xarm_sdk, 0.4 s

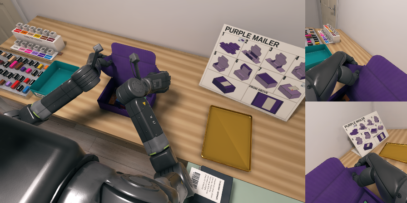R 527 -100 165, 73 33 -61, 41 -91 0, 2, tips 16 41 121, 20 55 123, 4 61 124, -13 66 121, -28 77 109. L 527 115 166, 73 -32 -61, -41 -91 0, 0, tips 15 -44 119, 21 -56 123, 4 -61 124, -13 -67 121, -27 -80 109. Base. Camera 9 -253 754, 54 18 -83, 33 -94 2
right.set_servo_cartesian([527.0, -100.4, 165.4, 179.9, -52.7, 24.4])
right.set_gripper_position(20)
right.move_thumb(16.2, 40.9, 120.7)
right.move_index(20.4, 55.4, 123.0)
right.move_middle(4.1, 60.9, 123.8)
right.move_ring(-12.8, 66.1, 121.1)
right.move_little(-27.7, 77.3, 108.8)
left.set_servo_cartesian([527.3, 115.1, 165.6, 179.8, -52.7, -23.8])
left.set_gripper_position(0)
left.move_thumb(15.3, -44.1, 119.1)
left.move_index(20.7, -56.2, 123.1)
left.move_middle(4.4, -61.2, 123.8)
left.move_ring(-12.6, -66.9, 121.4)
left.move_little(-27.5, -79.7, 109.4)
base.move(0.0, 0.0, 0.0)

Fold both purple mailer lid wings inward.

right.set_servo_cartesian([532.4, -116.5, 164.3, 179.8, -53.7, 33.8])
right.set_gripper_position(0)
right.move_thumb(16.0, 42.9, 118.9)
right.move_index(20.4, 57.3, 122.4)
right.move_middle(4.1, 62.5, 122.9)
right.move_ring(-12.8, 67.2, 121.3)
right.move_little(-27.7, 79.5, 108.8)
left.set_servo_cartesian([533.6, 131.4, 164.3, 180.3, -53.7, -33.6])
left.move_thumb(15.1, -45.1, 117.7)
left.move_index(20.6, -58.9, 122.4)
left.move_middle(4.2, -64.1, 123.4)
left.move_ring(-12.6, -68.8, 121.7)
left.move_little(-27.5, -81.8, 109.3)
base.move(-0.1, 0.0, 0.0)
